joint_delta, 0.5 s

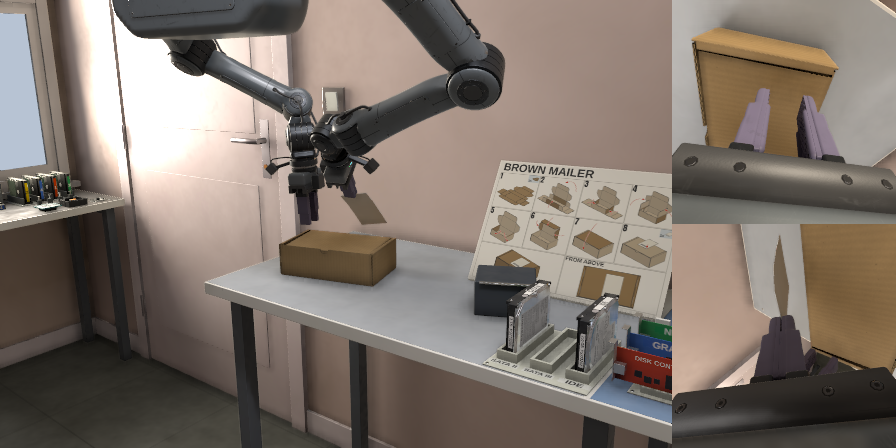R joints 41 30 -100 105 19 -67 -13, 423 -26 1004, 66 13 -74, -74 -5 -67, 0. L joints 60 22 -102 79 -58 -22 57, 427 96 926, 3 -5 -100, 100 7 2, 30. Torso joints 672. Base. Camera -906 -747 1307, 84 48 -25, 49 -87 -3

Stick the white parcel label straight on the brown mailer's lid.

R493481501479499518502500 B500500500
